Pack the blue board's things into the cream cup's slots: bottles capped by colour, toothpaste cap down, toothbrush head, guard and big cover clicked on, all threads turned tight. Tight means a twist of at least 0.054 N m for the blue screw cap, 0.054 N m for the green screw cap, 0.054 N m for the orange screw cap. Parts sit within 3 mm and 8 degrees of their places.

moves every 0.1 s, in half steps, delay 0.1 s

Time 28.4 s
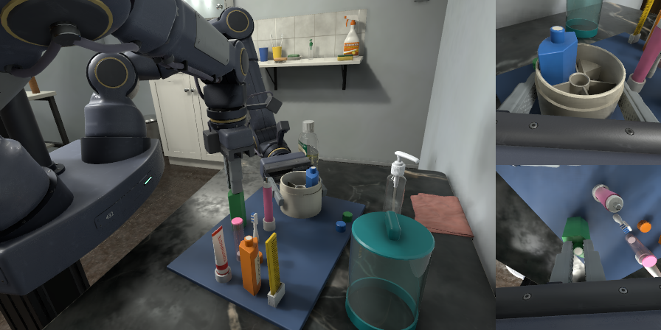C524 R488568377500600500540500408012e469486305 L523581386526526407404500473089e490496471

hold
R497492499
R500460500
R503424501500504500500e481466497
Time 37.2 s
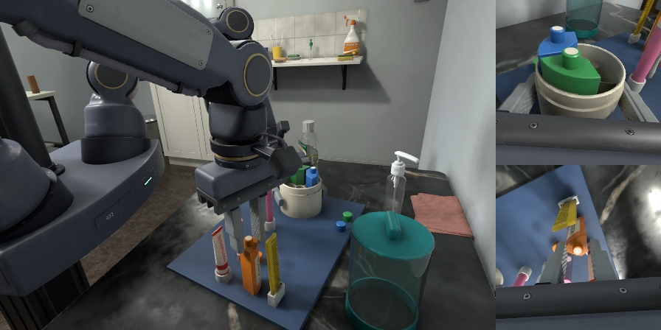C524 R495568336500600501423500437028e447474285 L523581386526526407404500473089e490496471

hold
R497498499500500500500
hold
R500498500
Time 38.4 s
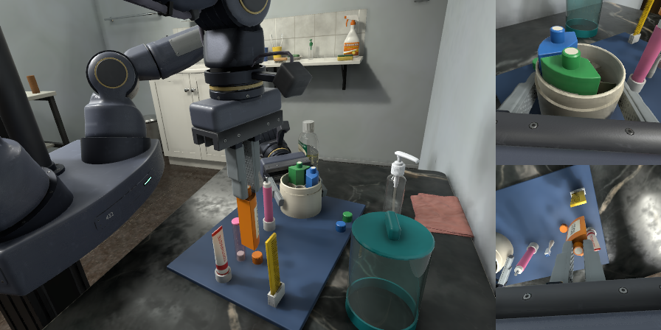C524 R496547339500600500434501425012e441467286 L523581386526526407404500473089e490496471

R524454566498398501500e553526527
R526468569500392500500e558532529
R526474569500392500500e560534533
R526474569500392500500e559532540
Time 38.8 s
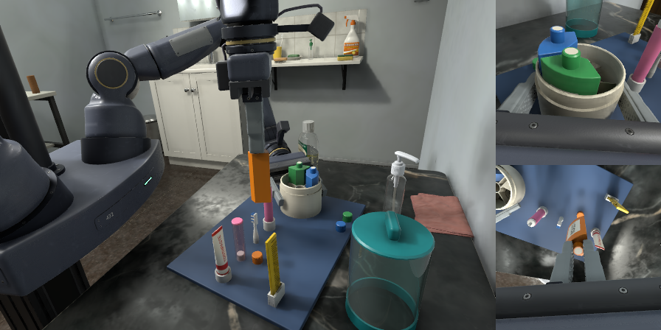C524 R501537353500600500502500400012e450470292 L523581386526526407404500473089e490496471

R524476566500394500500e554530544
R523476568500392500500e552530549
R523476568500390500500e551528556
R525476568500394500500e545528559
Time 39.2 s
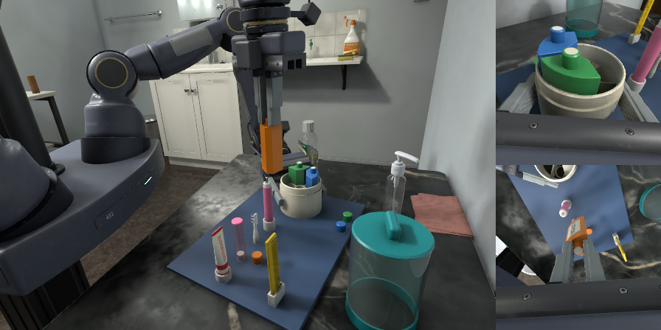C524 R507532367500600499571500429012e462476301 L523581386526526407404500473089e490496471

R525476568500394500500
R525476568500392500500
R525482568500392500500
R523496564502396499500
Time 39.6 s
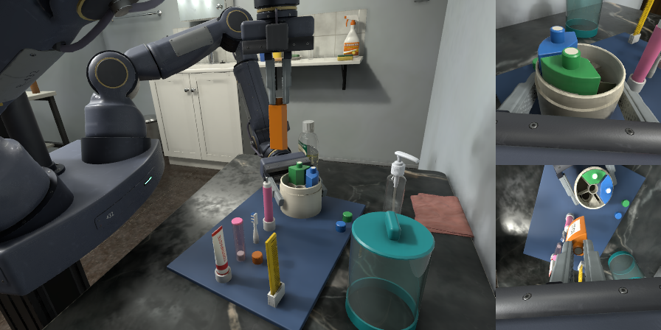C524 R512528381500600499600500499012e470481315 L523581386526526407404500473089e490496471

R519530553502412499500
R515564539499434498500
R508582523499462498500
R501580508500482500500
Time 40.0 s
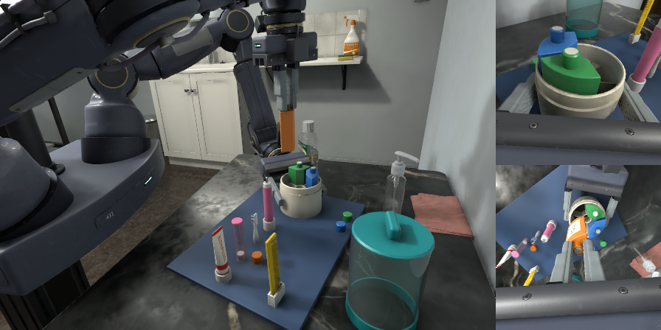C524 R516536392500600498585501553012e475487326 L523581386526526407404500473089e490496471

R497550499
hold
R497498499
hold
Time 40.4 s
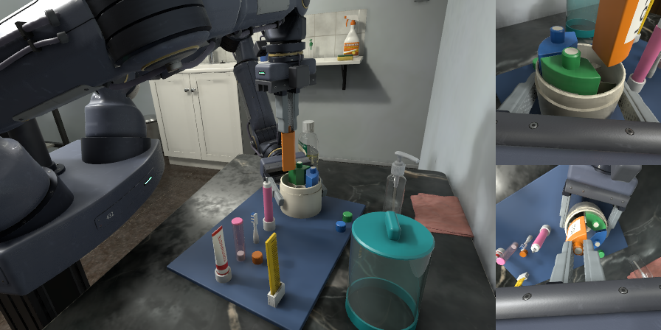C524 R516545392500600499582501557012e477492325 L523581386526526407404500473089e490496471

hold
hold
hold
hold
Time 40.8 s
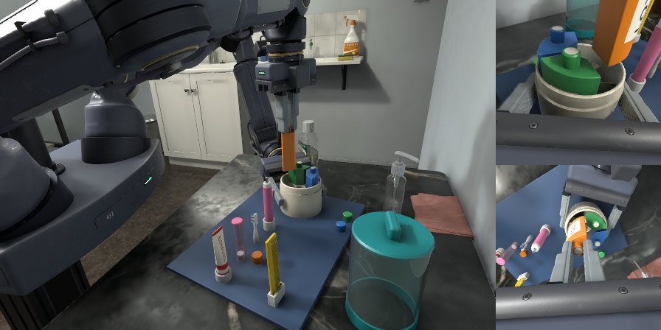C524 R516545392500600499583501556012e477492325 L523581386526526407404500473089e490496471

R497496497
hold
hold
hold
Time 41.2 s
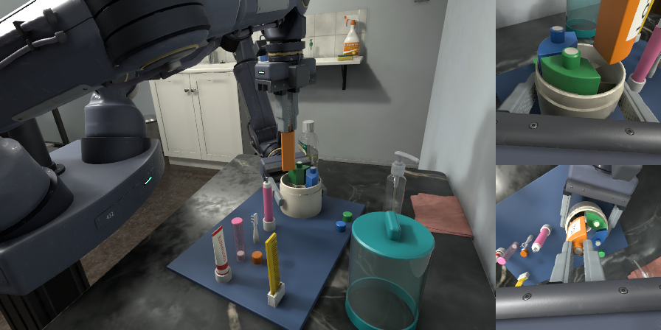C524 R516545392500600499583501556012e477492325 L523581386526526407404500473089e490496471

R499508498502500499500
R501518497504500500500e505520491
R498530496e507526491
R497536499
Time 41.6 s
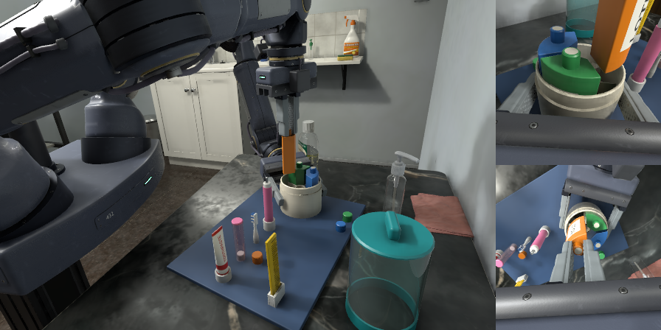C524 R516548392500600500583500556012e477494324 L523581386526526407404500473089e490496471

R497536499
R497532499
R497528499
R497524499
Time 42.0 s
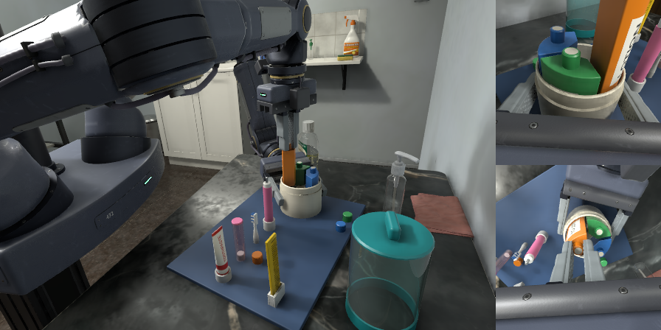C524 R516555392500600501583500556012e478498323 L523581386526526407404500473089e490496471

R497514499
R497504499
hold
hold
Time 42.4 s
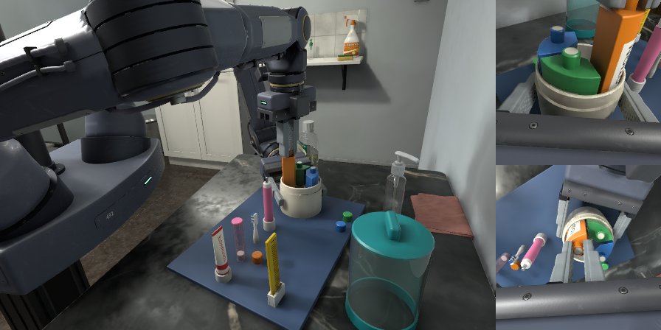C524 R516558392500600501583500556012e479500323 L523581386526526407404500473089e490496471

R497516499
R497536499
R497546499
R500540500
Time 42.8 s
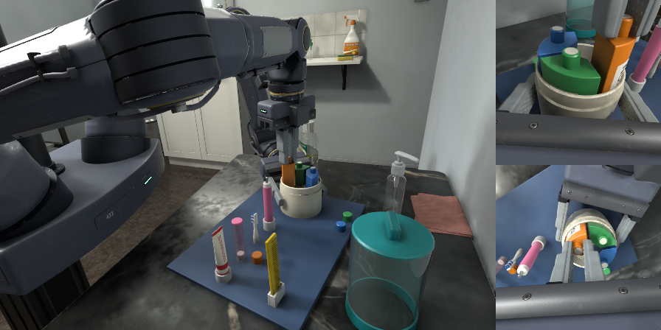C524 R516563392500600500582500557012e479501323 L523581386526526407404500473089e490496471

R499526498
hold
R497500499
hold
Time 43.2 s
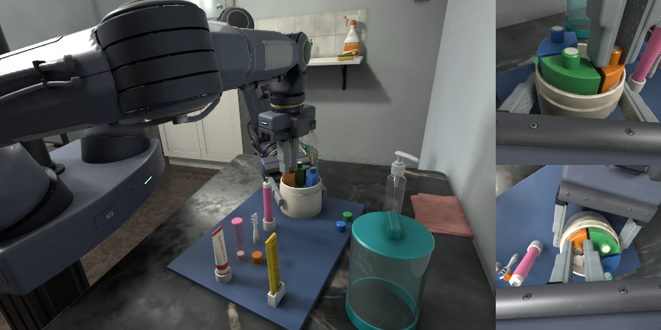C524 R516568392500600501583500556012e480504322 L523581386526526407404500473089e490496471

R497500499499500498514
hold
hold
hold
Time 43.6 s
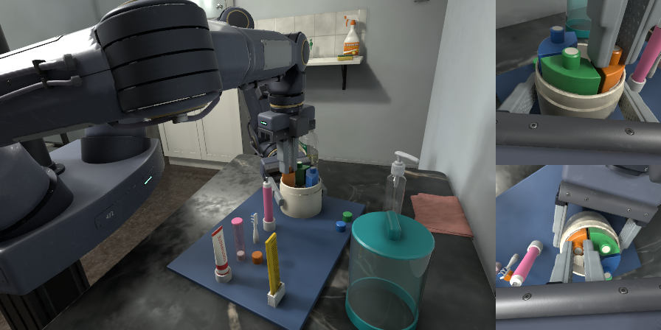C524 R516568392500600500583499556012e480504323 L523581386526526407404500473089e490496471

hold
hold
R499492498
R502458495500502500500
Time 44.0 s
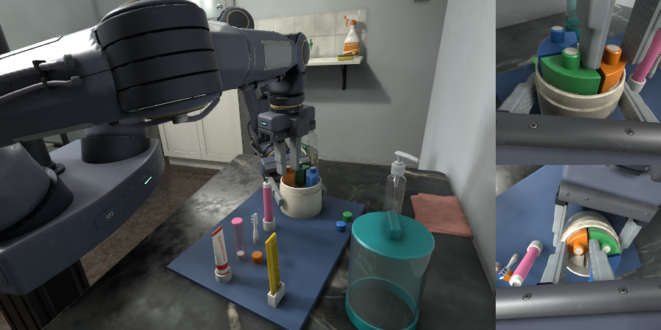C524 R516568392500600500583500556026e480504323 L523581386526526407404500473089e490496471

R510426487500508500500
R536436458500526500500
R565474424500546500500e493498475
R579516407500554500500e499522472
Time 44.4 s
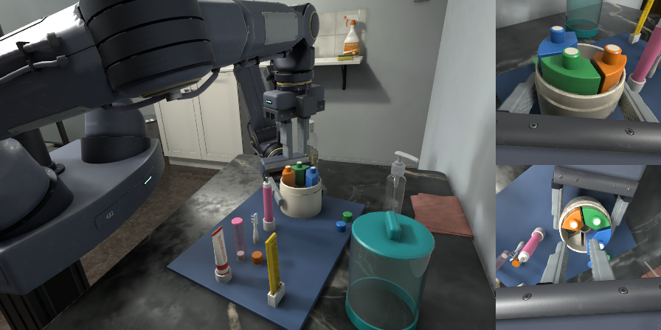C524 R521557386500600500589500546026e478499322 L523581386526526407404500473089e490496471

R572544414500550500500
R559570431499542498500
R540584452499530498500
R521590473499516498500
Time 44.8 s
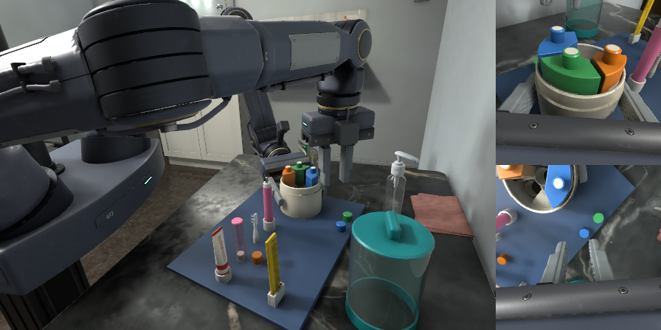C524 R536567371500600500599500514026e478504317 L523581386526526407404500473089e490496471

R509582485500508500500
R500550496
hold
R498500501
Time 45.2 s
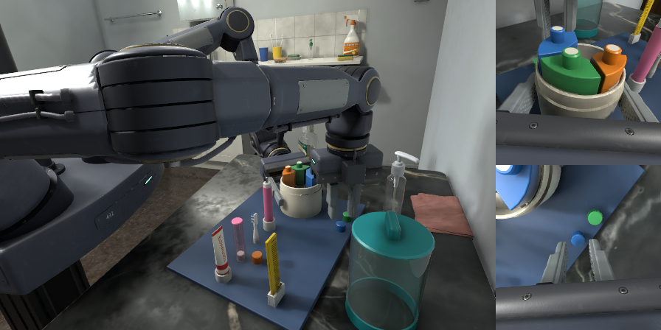C524 R538581368500600500600500508026e479513317 L523581386526526407404500473089e490496471

hold
R497502499499500498504
R497512499
R497524499500500500500
